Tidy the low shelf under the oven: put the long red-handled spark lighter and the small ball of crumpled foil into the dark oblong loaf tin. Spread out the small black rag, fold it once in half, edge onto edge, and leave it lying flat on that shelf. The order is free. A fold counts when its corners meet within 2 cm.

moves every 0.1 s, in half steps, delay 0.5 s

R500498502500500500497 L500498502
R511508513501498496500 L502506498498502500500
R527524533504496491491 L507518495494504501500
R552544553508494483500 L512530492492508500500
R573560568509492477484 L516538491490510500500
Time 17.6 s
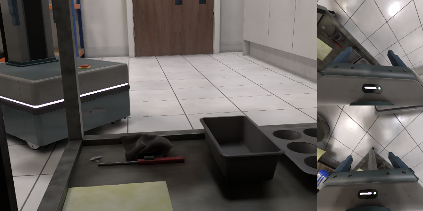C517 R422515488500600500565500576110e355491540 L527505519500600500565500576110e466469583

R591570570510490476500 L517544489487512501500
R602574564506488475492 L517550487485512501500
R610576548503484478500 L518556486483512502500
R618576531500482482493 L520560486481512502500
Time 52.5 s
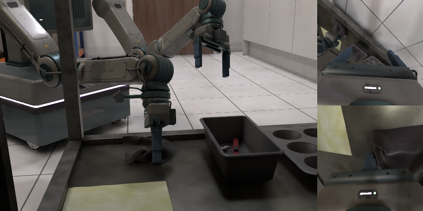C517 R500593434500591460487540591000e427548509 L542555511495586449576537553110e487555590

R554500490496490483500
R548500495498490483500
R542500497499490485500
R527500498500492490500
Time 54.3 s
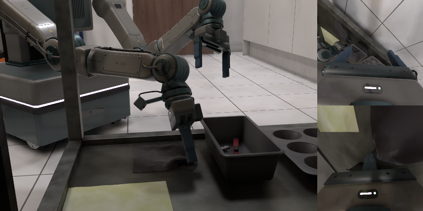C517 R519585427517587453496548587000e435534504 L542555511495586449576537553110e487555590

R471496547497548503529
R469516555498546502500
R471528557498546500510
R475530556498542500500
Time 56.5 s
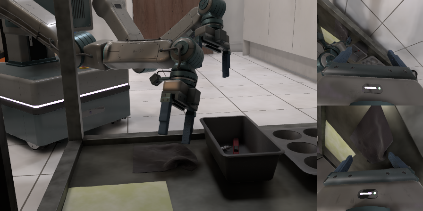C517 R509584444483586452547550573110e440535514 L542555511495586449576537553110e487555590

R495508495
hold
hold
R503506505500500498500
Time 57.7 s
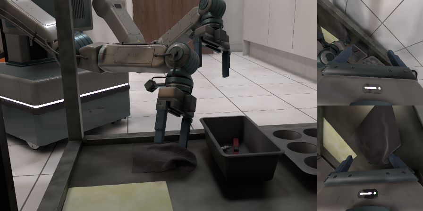C517 R508585440484587453547548574109e439536512 L542555511495586449577537553110e487555590

R513506523500496500500
R508506518
hold
hold
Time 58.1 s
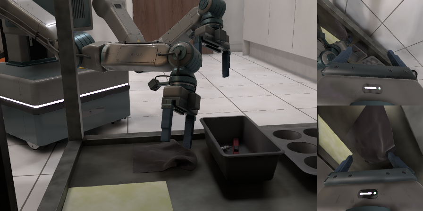C517 R512586445487588454546547576109e440535514 L542555511495586449576537553110e487555590

hold
hold
R498500502 L500494500
R498488502e500484500 L500482500e500484500
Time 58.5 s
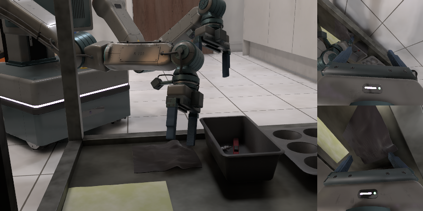C517 R514586448489588454544546577109e441535517 L542555511495586449576537553110e487555590

R498470502e500466500 L500464500e500466500
R500448502e500450500 L500444500e500450498
R500432502e502444500 L498432502e502442498
R500434502e500442498 L498434502e502442498
R500438502e500442498 L498438500e502442498
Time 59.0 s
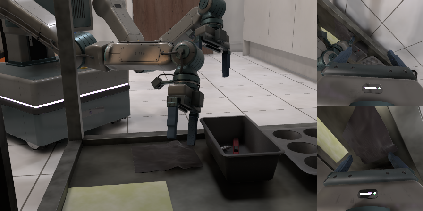C517 R514586449489588454544546577110e441535517 L542554511495586449576537553110e487554590

R500442502e500442498 L500442500e500444500
R500446500e500442498 L500446500e500446500
R498456500e501444496 L500456500e497450503
R498472500e499460496 Le497468503
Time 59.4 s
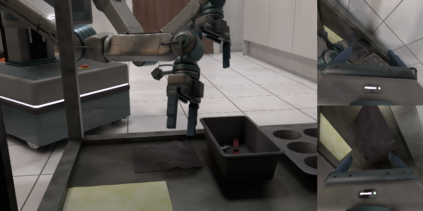C517 R514578449489588454544546577110e441529517 L542546511495586449576537553110e488548590

hold
hold
hold
hold
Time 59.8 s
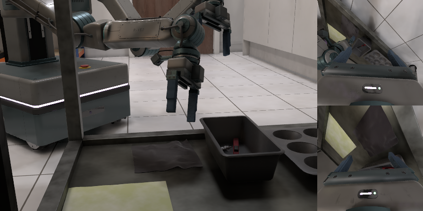C517 R514568449488588454544546577110e441518517 L542536511495586449577537553110e488537590

R491502502503506495491 L495502495499492506495
R485512505506514491478 L492514488499482512487
R474522506509524488500 L488526481500472518500
R470526507510530484465 L485534476501466523479
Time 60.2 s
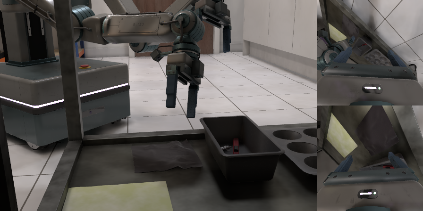C517 R514567449488588454544546577110e441516517 L542535511494586449576537553110e487535590

R465528509512534482500 L483538476501464525500
R463530510512536482467 L484542478502462527481
R461528510512538482500 L486544482502460527500
R460528512514538483486 L485544486504460528492
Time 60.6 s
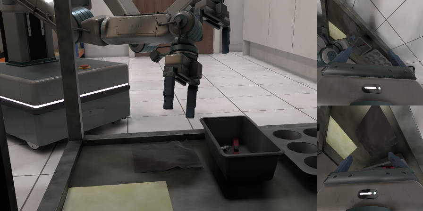C517 R513568449489589456548543576110e440517517 L541536510494585448572540557110e487535590

R462528514514538483500 L484544488504460528500
R462526514514538485486 L486544491506462528491
R460526515514538485500 L487546493506462528500
R460524515514538485491 L489546495506462528491
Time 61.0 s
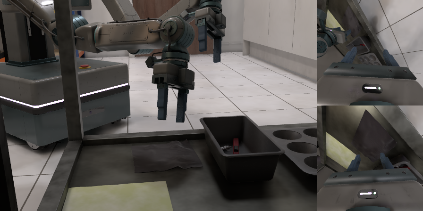C517 R508573451490593464566533568060e436523517 L539543506493585447552548570081e483537589

R459522517514538485500 L488546497506462528500
R459520517513538487500 L488546497506462528492
R459520519513538487500 L488544497506462528500
R458522521513538487500 L488544499506462528491
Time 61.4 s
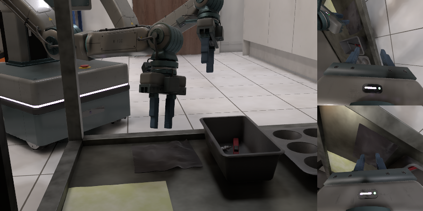C517 R501578453492596473582521553032e430529517 L537551504491585448527552581064e481538589

R459524519513536489500 L490544500506460528500
R463526518512532491500 L490544498508460528491
R472528516510524492500 L491542496508460527500
R481530510508518494500 L490538491506462526493
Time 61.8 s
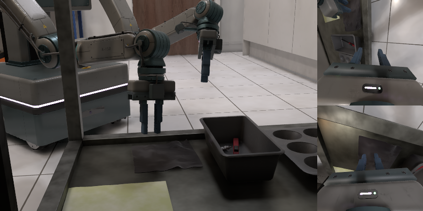C517 R494583456496598483594509533023e423536518 L535560503488585449497551586047e478540590

R488530506 L488538489506462526500
R493526503 L487536487504460526500
R498522502 L486536482504460528500
R498516502 L484532478502460525500
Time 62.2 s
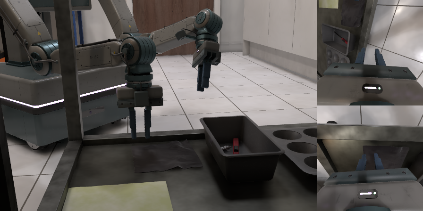C517 R488587459500600490599502515023e416542519 L533568503486585449470545584029e477542591

R500508500 L484530472502460527500
L483526465501460525500
R500502502500500500497 L481524459501460525500
L480522452499460524500
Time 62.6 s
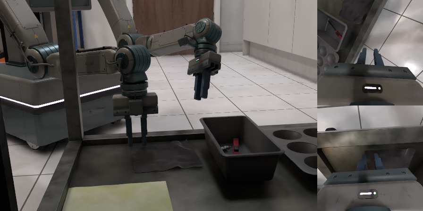C517 R486592460501600492599500511023e414543519 L531573501484585449449537577022e476542591

L477516446498458526500
R500500500500500500496 L473512438496458526500
L469506429494458525500
L466504423493460523500
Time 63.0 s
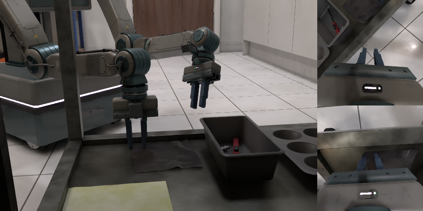C517 R486593460501600492599500511023e414543519 L528579495484583446425526561022e474542589

L460502413490460524500
R498500502500500500503 L459502411491462523500
L462510415492468519500
L471518428493478513500
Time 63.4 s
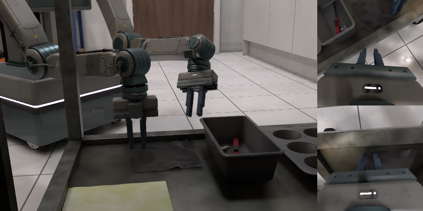C517 R486593460501600492599500511019e414543519 L525582487485580442412515544022e472540586

L479528446496486507500
L488532460
L492532472
L497528477
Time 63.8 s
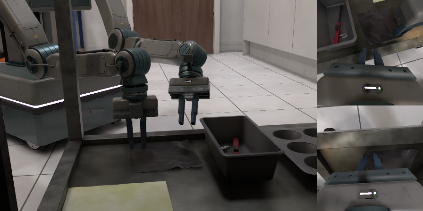C517 R486593460501600492599500511019e414543519 L519583473488575435403504523022e469537580

L498522483
L498514489
hold
L498502498
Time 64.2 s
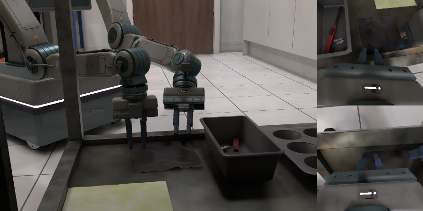C517 R486593460501600492599499511022e414543519 L516588464490573433401500515022e470532574

hold
hold
hold
hold
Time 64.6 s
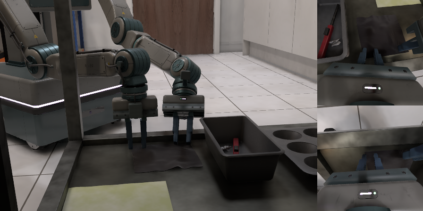C517 R486593460501600492599499511022e414543519 L515592461490573433401500515022e473527571

R500502500500500500497 L500502502500500500497
R500504500
R502504500 L498502502
R504504501 L493502503
R506504501500500500497 L491502502500500500497
R507504504 L489504502
R507504504500500500497 L489504502500500500497
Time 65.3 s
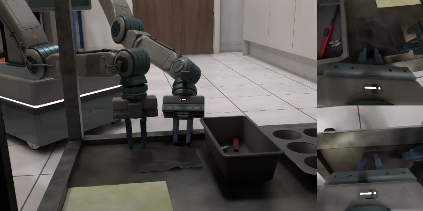C517 R486593460501600492599499511022e414543519 L515592461490573433401500514022e474526571

R509504504 L489504504
R506504501500500500497 L491504504502502500497
R504502501 L495502503
R502496500500500500497 L497494503502502502497
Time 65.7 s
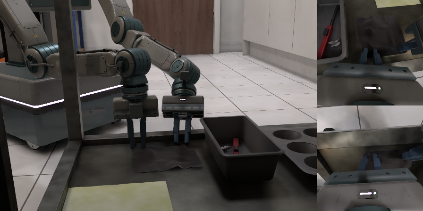C517 R487593460501600492599499511016e415543519 L515592461491573432401501514016e473527571

R500486502 L499484504502504502500
R499472504500500500497 L499472506499506504497
R499460504 L499460506499508504500
R500458502 L499460506499508504500
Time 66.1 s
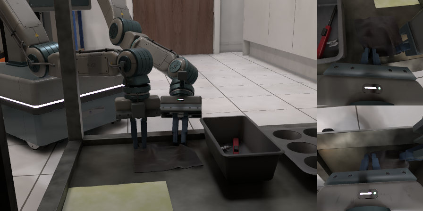C517 R488593460501600492599499511011e416542519 L513592461490573432401501515010e472528571

R500466502 L499466504499508504500
R500476502 L500476502500506502500
L500484502500504500506
L500492502500502500500
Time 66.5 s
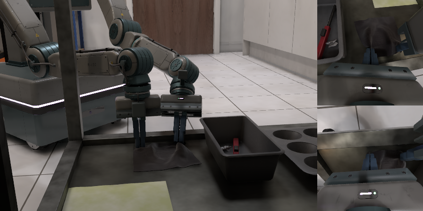C517 R488591460501600493599500511001e416542519 L513590461488573433401499517002e471528572

hold
hold
hold
hold
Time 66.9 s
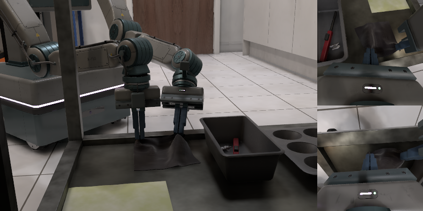C517 R488587461501600493599499511001e416542519 L513585462484572433402497521002e472528572

hold
R499484504 L499482506500502502500
R498468510498500500500 L500466510500504502500
R496448516 L500446518499506504500
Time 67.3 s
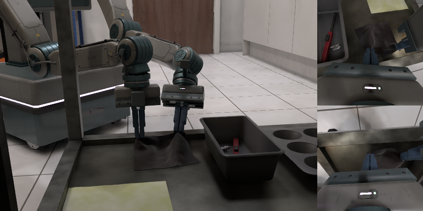C517 R488586461501600493599500511001e416542519 L513585462483573433402497521002e472528572

R495436521 L499434522501508506500
R494428525498500500500 L500426529501508506500
R494424527496500499500 L500420529501510506500
R494424527 L499420531
R493426529497500497500 L499422531499506504500
R494432527 L497426530499506504500
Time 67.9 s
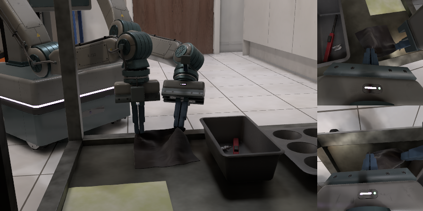C517 R488582462501600492599499511001e416542520 L513581463482572433403496523002e471529573

R494438527497498497500 L497432530
R495446521 L499442524
R498456518 L499456520
R498472510498500500500 L499472512500502500500
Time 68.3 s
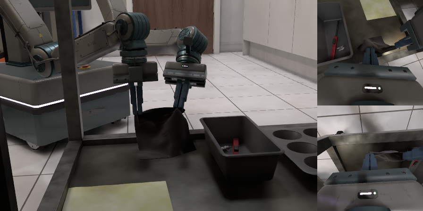C517 R487571466502599490599499511001e418543524 L513568468476572435404493528002e470532575

hold
R498494502
R500496502
hold
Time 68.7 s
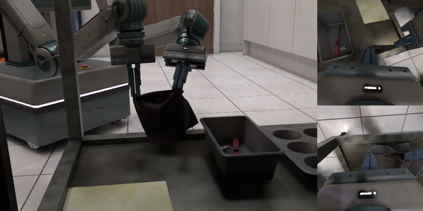C517 R486561470504599489599498512001e419543528 L513557472473571435405492530002e470533576

hold
hold
hold
L502498500
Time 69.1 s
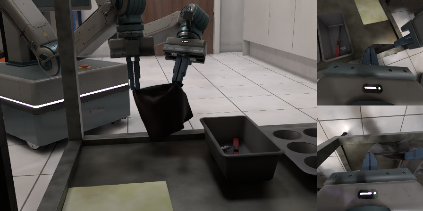C517 R486557471504599488599497512001e420542529 L513554474473571435405492531002e469533576

hold
hold
hold
hold
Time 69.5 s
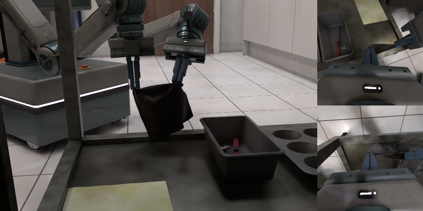C517 R486557472504599488599497512001e420542529 L513554474473571435405492531002e470533576

L500498502
R500492492 L498506502
R499486485498500500500 L493516503500502502500
R501480480497500497500 L491524502
